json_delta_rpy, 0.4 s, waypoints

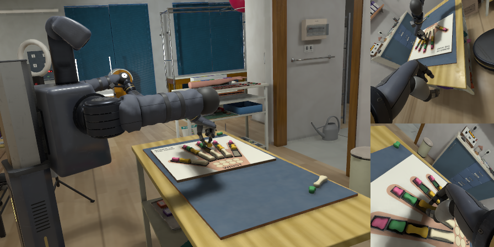R 624 -18 61, 0 0 -100, 95 -31 0, 4, tips 15 32 124, 16 57 125, 6 45 63, -10 43 56, -22 42 51. L 520 410 162, 0 0 -100, -24 97 0, 20, tips 15 -23 125, 15 -71 126, 7 -44 74, -10 -41 66, -21 -39 60. Base. Camera -248 -1002 463, 59 77 -23, 78 -62 -8

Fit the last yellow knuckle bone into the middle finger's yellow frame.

{"right": {"position": {"x": 0.4, "y": -0.9, "z": -3.7}, "rotation": {"roll": 0.1, "pitch": 0.0, "yaw": -0.6}, "grip": 0.00, "thumb": {"thumb_x": 1.5, "thumb_y": 11.6, "thumb_z": -3.0}, "index": {"index_x": 1.7, "index_y": -11.5, "index_z": -4.0}, "middle": {"middle_x": 0.0, "middle_y": 0.0, "middle_z": -0.2}, "ring": {"ring_x": -0.1, "ring_y": 0.2, "ring_z": -0.1}, "little": {"little_x": 0.3, "little_y": 0.0, "little_z": -0.1}}, "left": {"position": {"x": -0.1, "y": -0.1, "z": 0.0}, "grip": 0.20, "thumb": {"thumb_x": 0.2, "thumb_y": 0.4, "thumb_z": 0.0}, "index": {"index_x": -0.8, "index_y": -0.5, "index_z": -0.1}, "middle": {"middle_x": 0.0, "middle_y": 0.4, "middle_z": -0.3}, "ring": {"ring_x": -0.1, "ring_y": 0.3, "ring_z": -0.5}, "little": {"little_x": 0.3, "little_y": 0.1, "little_z": -0.1}}}
